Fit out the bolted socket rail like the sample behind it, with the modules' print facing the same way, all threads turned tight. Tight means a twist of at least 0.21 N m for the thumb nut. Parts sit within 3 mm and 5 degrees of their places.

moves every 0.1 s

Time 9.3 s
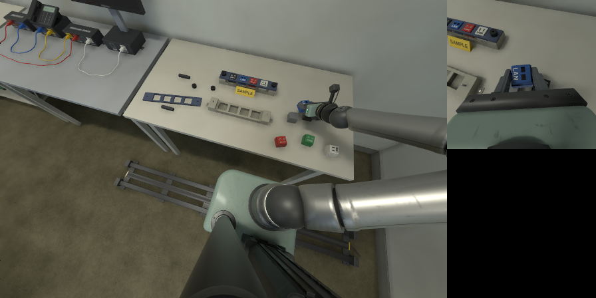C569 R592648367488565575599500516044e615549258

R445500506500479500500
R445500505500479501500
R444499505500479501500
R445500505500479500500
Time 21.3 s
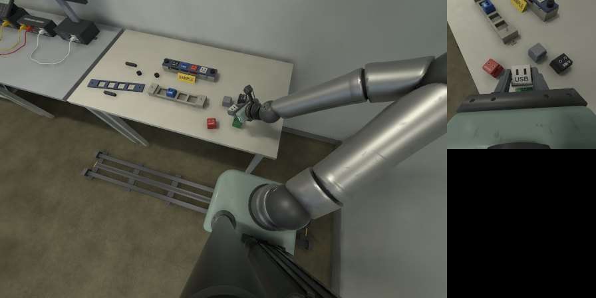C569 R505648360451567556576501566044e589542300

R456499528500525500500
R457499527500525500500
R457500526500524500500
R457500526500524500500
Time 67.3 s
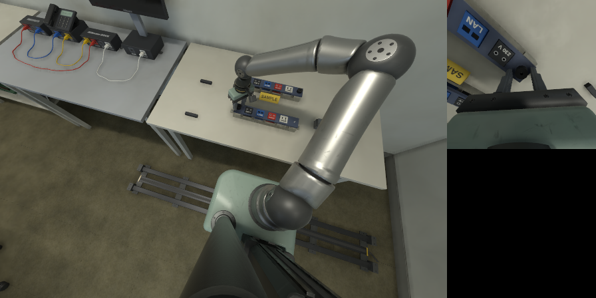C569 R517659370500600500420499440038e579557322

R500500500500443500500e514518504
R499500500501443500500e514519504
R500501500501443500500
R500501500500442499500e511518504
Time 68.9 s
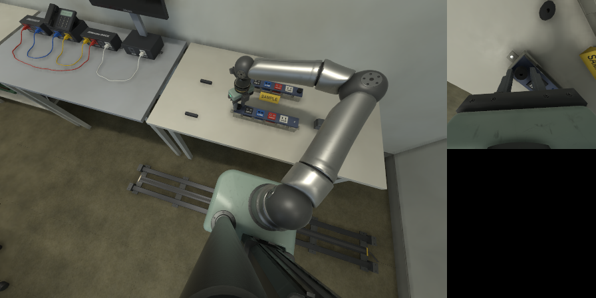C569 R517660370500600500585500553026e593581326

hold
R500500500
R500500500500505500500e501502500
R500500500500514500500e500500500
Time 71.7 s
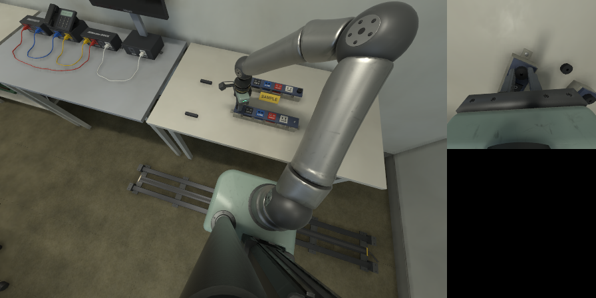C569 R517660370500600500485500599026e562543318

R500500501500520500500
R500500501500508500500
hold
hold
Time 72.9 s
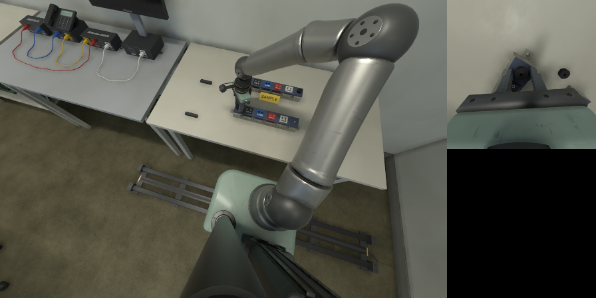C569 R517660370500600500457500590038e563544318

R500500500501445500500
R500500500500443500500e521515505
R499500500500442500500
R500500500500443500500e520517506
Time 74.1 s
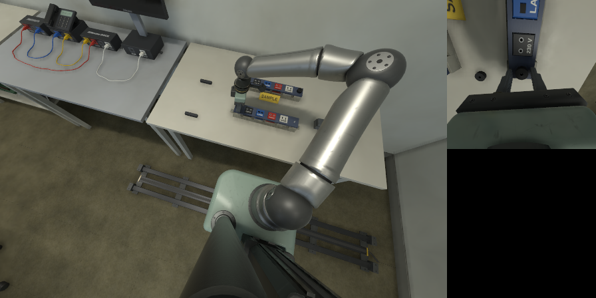C569 R517660371500600500496500400038e585565324

R500500500500442500500
R500501500500442500500e509517503
R499500500501442500500
R500500500501442500500e508516502
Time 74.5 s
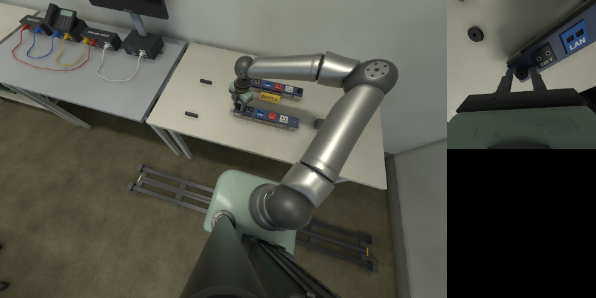C569 R517660371500600500576500435038e589573325

R500500500500443500500
R500500500500443500500e505515503
R500500500500442500500
R501501500500442500500e505514502
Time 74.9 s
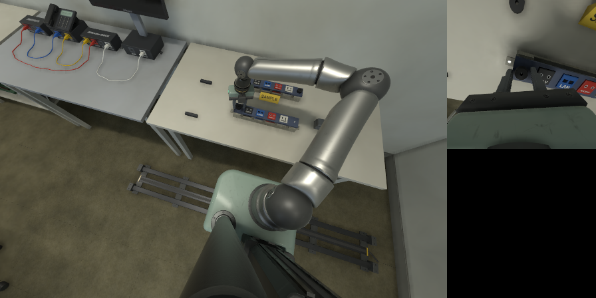C569 R517660371500600500598500518038e592579326

R500500500501453500500
R500500500500473500500
R499500500500488500462
hold
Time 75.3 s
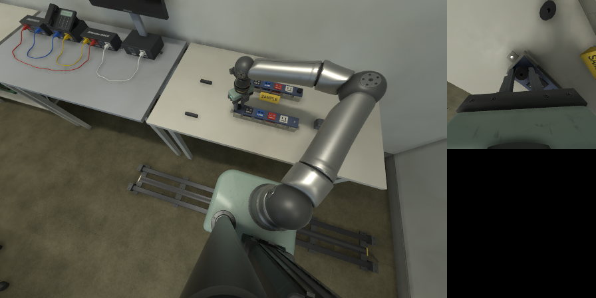C569 R517660371500600500585500553026e593582326

hold
hold
R500500500500505500500e501502500
R500500500500514500500
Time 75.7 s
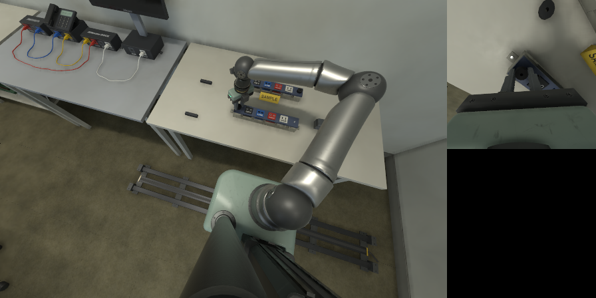C569 R517660371500600500588500548026e593582326

R500500500500529500500
R500500500500545500500e497491499
R500500500500554500500
R500500500500557500500e495487498
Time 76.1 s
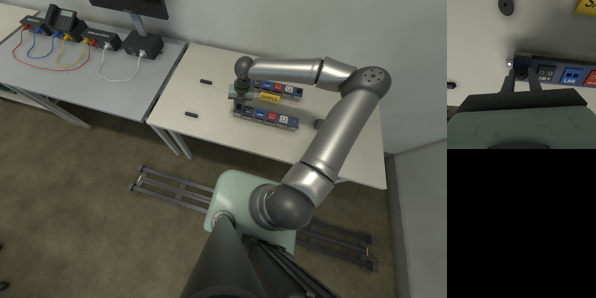C569 R517660371500600500598500479026e592578326

R500500500500558500500
R500500500500557500500e494486498
R499500500500557500500
R499500500500558500500e492485498
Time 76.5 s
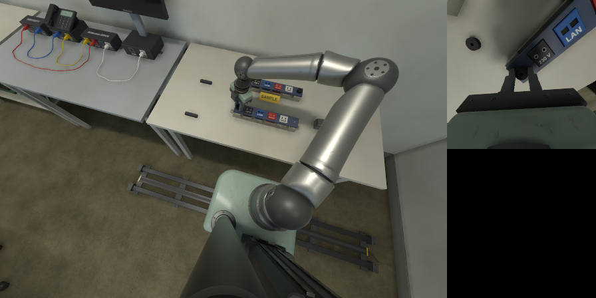C569 R517660371501600500545500411026e589572325

R499500500500558500500
R499500500500557500500e491484497
R499500500500557501500
R499500500500558501500e489484497
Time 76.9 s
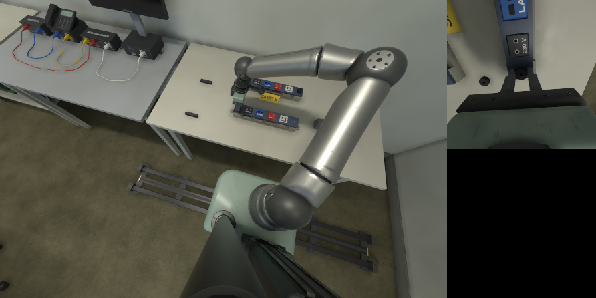C569 R517660370500600500459500409026e585564324

R499500500500558500500
R499500501500557500500e487484497
R499500501500557500500
R499500501500557500500e485484496
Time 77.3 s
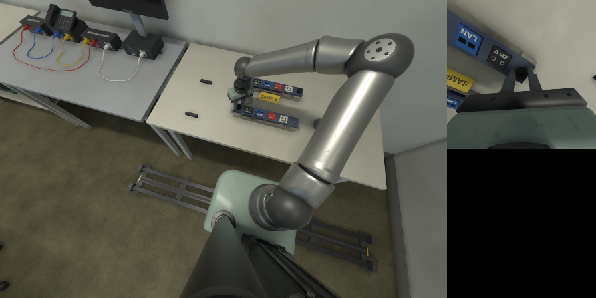C569 R517660370500600500404500474026e578557322

R499500501500558500500
R499500501500558500500e483484496
R500500501500557500500
R500500501500557500500
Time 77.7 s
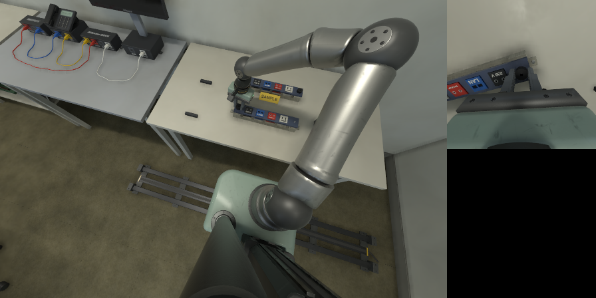C569 R517660370500600500419500558026e571550320

R500500501500558500500e481485495
R500500501500558500500
R500500501500549500500
R500500501500535500500e488493497
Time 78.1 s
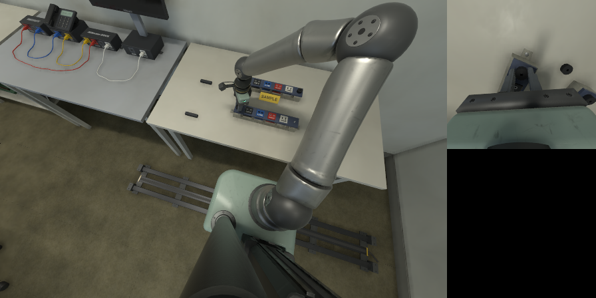C569 R517660370500600500485500599026e562543318

R500500501500520500500
R500500501500508500500
hold
hold
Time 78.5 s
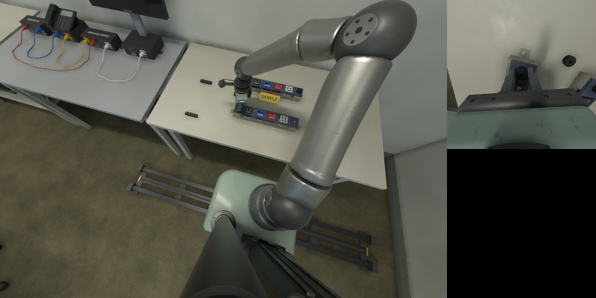C569 R516660370500600500497500600026e560542318

R500500500500500500512
hold
R501500500
hold
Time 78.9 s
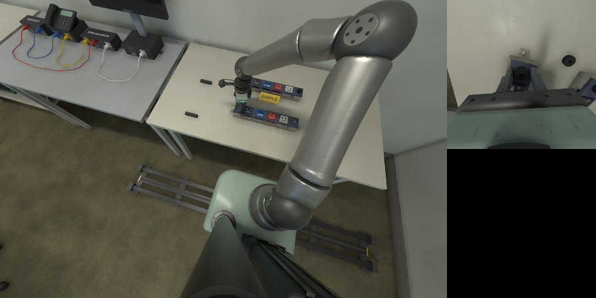C569 R517660371500600500497500600038e560542317

R500500500500492500500
R500500500500479500500
R500500500500465500500e514509503
R500500500500452500500
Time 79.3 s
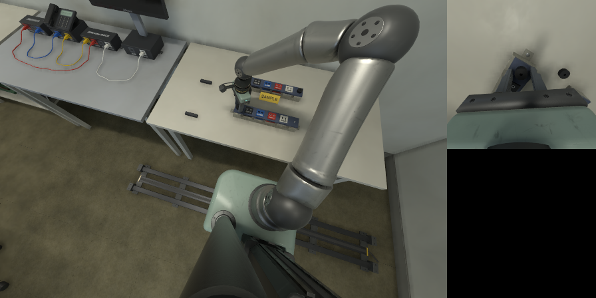C569 R517660371500600500458500591038e564544318

R500500500500445500500e521514505
R500500500501443500500
R500501500500442500500e521516506
R500501499500442500500
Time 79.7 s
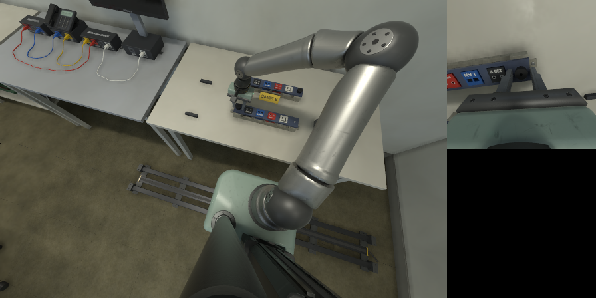C569 R516660370500600500403500524038e573551321

R500501500500443500500e519518505
R500500500500442500500
R500500501500442500500e516518504
R500500500500443500500
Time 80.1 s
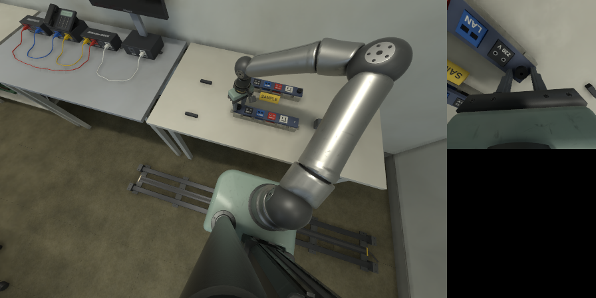C569 R517660371500600500420499440038e580559323

R500500500500443500500e513518504
R500500500501442500500
R500500500501442500500e512517503
R500500499500443500500
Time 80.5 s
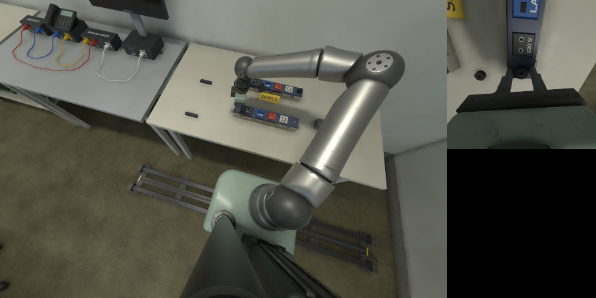C569 R516660370500600500497500400038e586567324

R500501500500443500500e509517503
R500500500500442500500e509517503
R500500500501442500500
R500500500501443500500e507515502
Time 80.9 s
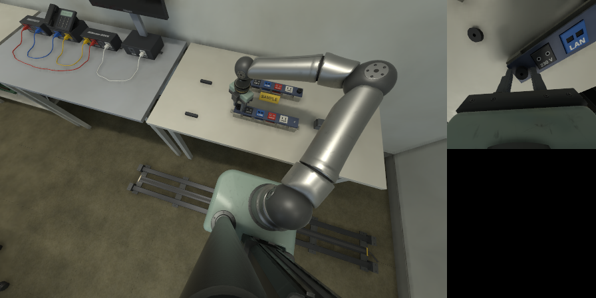C569 R517660370500600500576500435038e590573325

R500500500500443499500
R500501501500442500500e506515502
R499500500500442500500
R501500500500442500500e505514502
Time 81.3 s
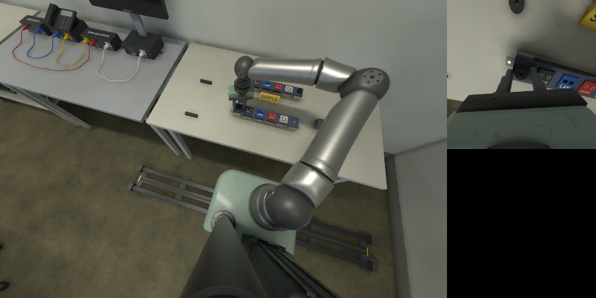C569 R517660371500600500598500518038e592579326

R499500500500453500500
R500501500500473500500
R500500500500488500462
hold
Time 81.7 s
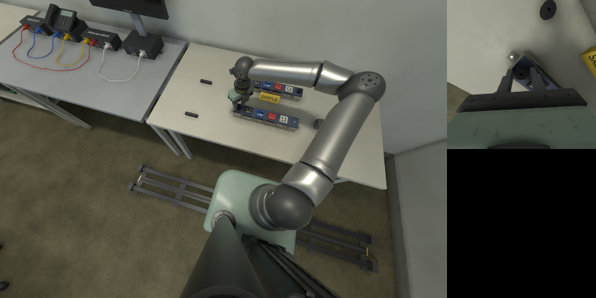C569 R517660371500600500585500553026e593583327

hold
R500500500
R500500500500505500500
R500500500500514500500e501500499
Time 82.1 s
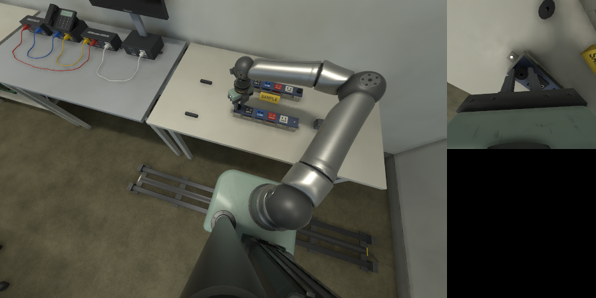C569 R517660371500600500588500547026e593582327

R500500500500529500500
R500500500500545500500e497491499
R500500500500554500500
R500500500500557500500e496487498
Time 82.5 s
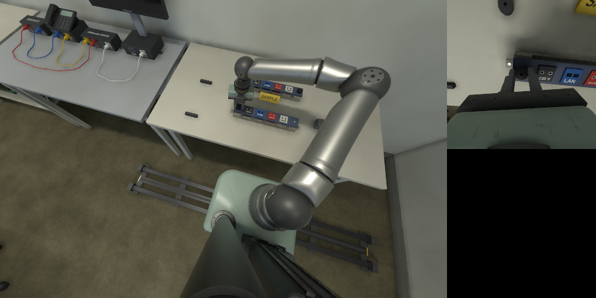C569 R517660371500600500598500479026e592579326

R500500500500558500500
R500500500500557500500e494486498
R500500500500557500500
R500500500500558500500e492486498
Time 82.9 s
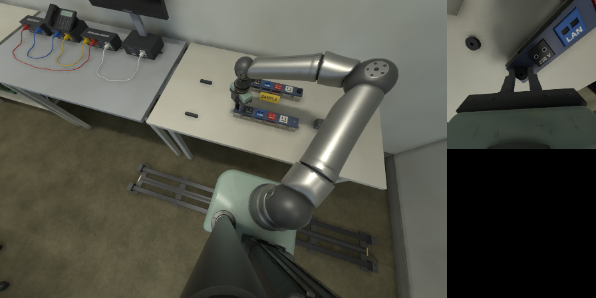C569 R517660371500600500545500411026e589572325

R499500500500558500500
R499500500500558500500e491485498
R499500500500557500500
R499500500500557500500e489484497
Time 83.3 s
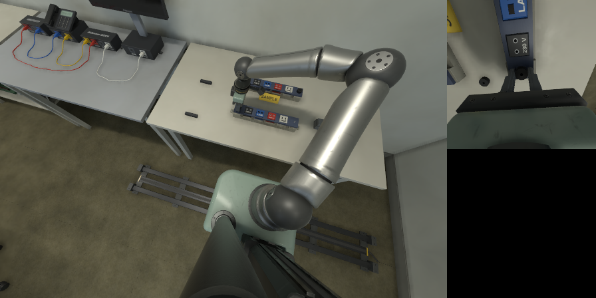C569 R517660370500600500459500409026e585565324

R499500500500557500500
R499500500500557500500e487483497
R499500501500558500500
R499500501500558500500e485483496
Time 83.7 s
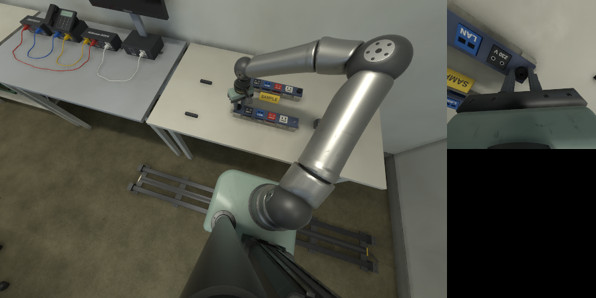C569 R517660370500600500403500474026e579558323

R499500501500557501500
R500500501500557501500e484484495
R500500501500558500500
R500500501500558500500e482485496
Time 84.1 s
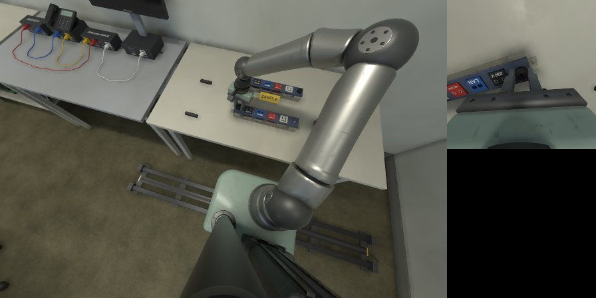C569 R517660370500600500419500559026e571550320

R500500501500557500500
R500500501500557500500
R500500501500550500500e483489495
R500500501500535500500
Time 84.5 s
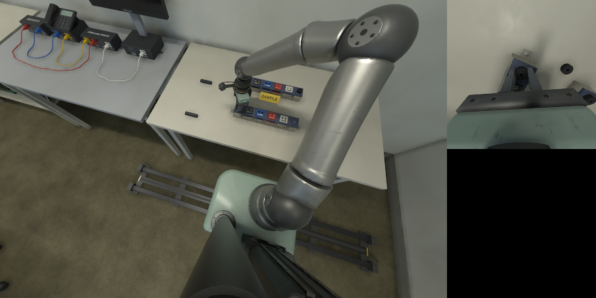C569 R517660370500600500485500599026e563544318

R500500501500520500500
R500500501500508500500
hold
hold
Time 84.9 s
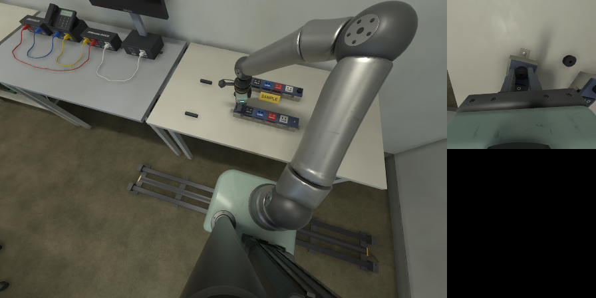C569 R517660370500600500497500600026e561543318

R500500500500500500512
hold
R500500500500499500500
R500500500
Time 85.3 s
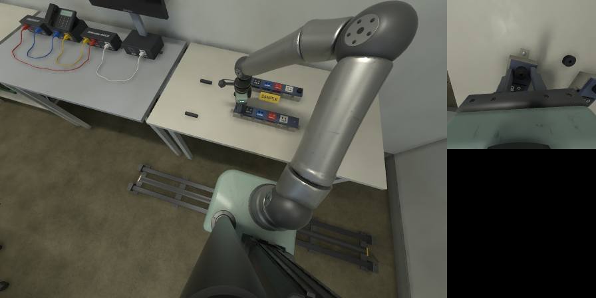C569 R517660371500600500497500600038e561543318

R500500500500492500500
R500500500500480500500
R500500500500465500500e515509504
R500500500500452500500
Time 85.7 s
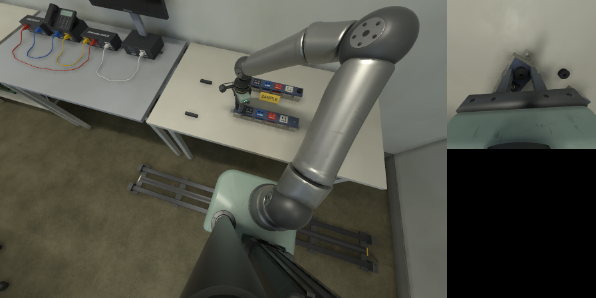C569 R516660370500600500458500591038e564545318

R501501500500446500500e520514505
R500500500500444500500
R500500500500444500500e520516505
R500500500500443500500
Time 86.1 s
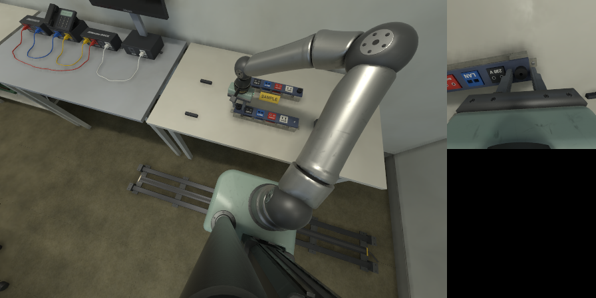C569 R517660370500600500404500527038e573551321

R500501500500443500500e518518505
R500500500500443500500
R501500500500444500500e516517504
R500500500501444500500
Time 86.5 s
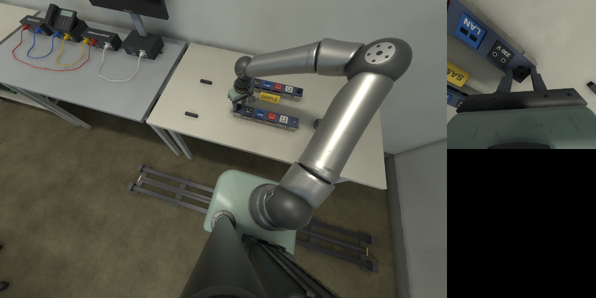C569 R517660371500600500418500443038e581559323

R500501500500443500500e513518504
R500500499500443500500
R500500500500444500500e511517503
R499500500501444500500
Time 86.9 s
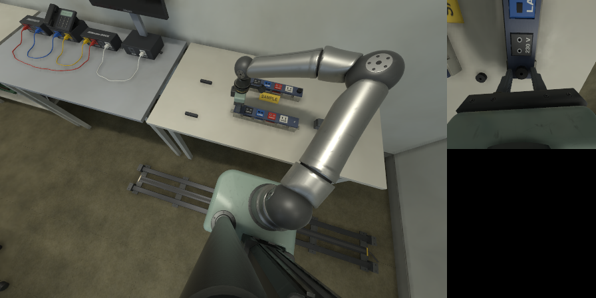C569 R516660371500600500492500400038e586567324

R500501500500443500500e510517503
R500500500500443499500
R500500500500444500500e507516503
R500500500500443500500
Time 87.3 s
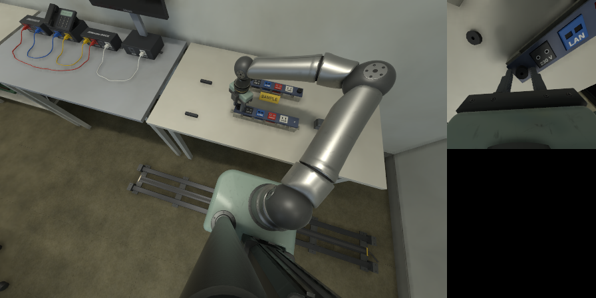C569 R517660370500600499571499430038e590574325

R501501500501443500500e507515502
R500500500501443500500
R500500500500455500500e505512501
R500500500500473500500
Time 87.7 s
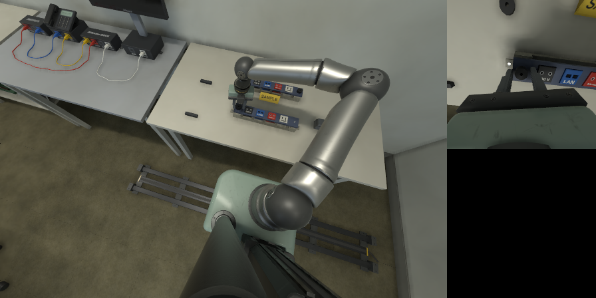C569 R517660370500600500600500497038e592579326

R500500500500488500462
hold
R500500500
hold
R500500500500505500500
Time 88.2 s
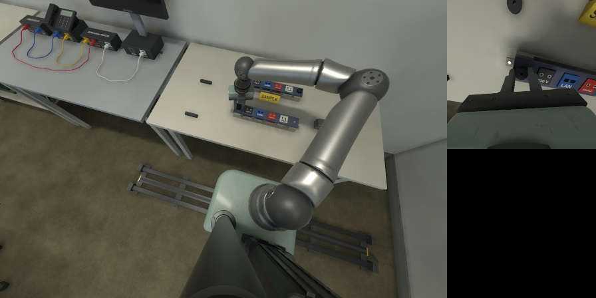C569 R517660371500600500600500503026e593580326

R500500500500514500500
R500500500500528500500e498493499
R500500500500544500500
R500500500500553500500e495489499
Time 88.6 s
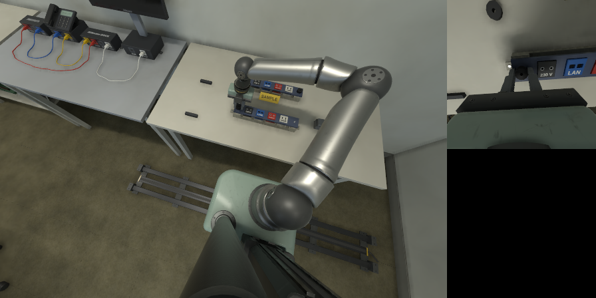C569 R517660371500600500592500461026e591577326

R500500500500556500500
R500500500500556500500e494487498
R500500500500556500500
R499500500500555501500
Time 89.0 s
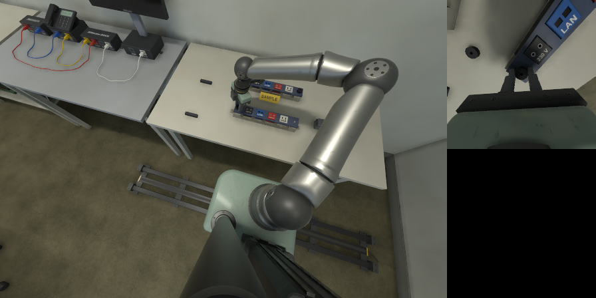C569 R517660370501600500530500405026e588571325

R499500500500556501500e492486498
R499500500500556500500
R499500500500556500500e490485497
R499500500500556501500
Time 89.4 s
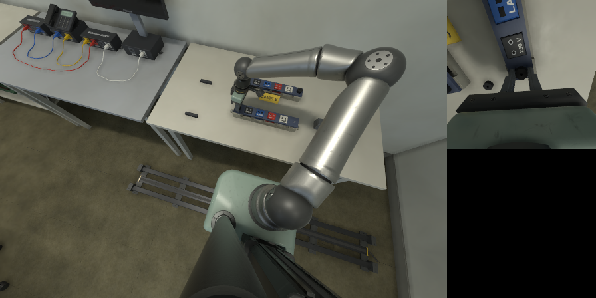C569 R517660370500600500447500415026e584564324

R499500500500555501500e488484497
R499500501500556500500
R499500501500556500500e486484496
R499500501500556501500
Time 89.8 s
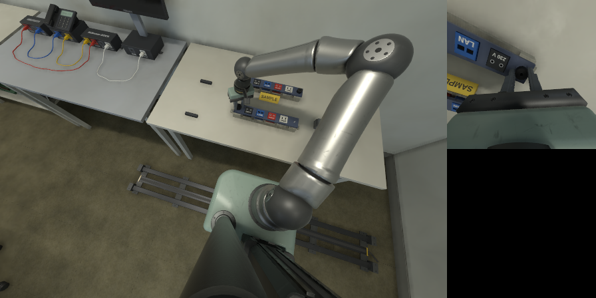C569 R517660370500600500401500485026e578556322

R500500501500556501500e485485496
R500500501500552500500
R500500501500546500500
R500500501500538500500e489491497
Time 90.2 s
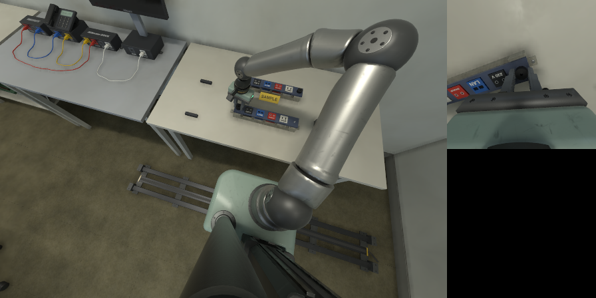C569 R517660370500600500420500560026e571549320

R500500501500531500500
R500500501500523500500
R500500501500517500500
R500500500500511500500
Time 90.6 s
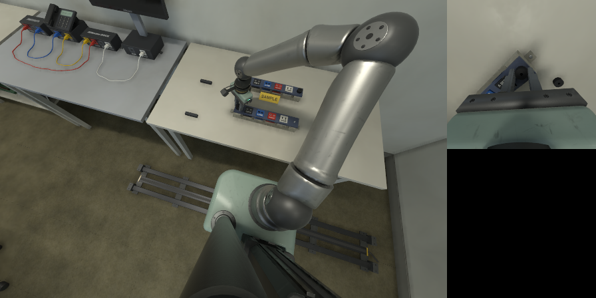C569 R517660371500600500446500584027e567547319

hold
hold
R499500500500501500517
hold
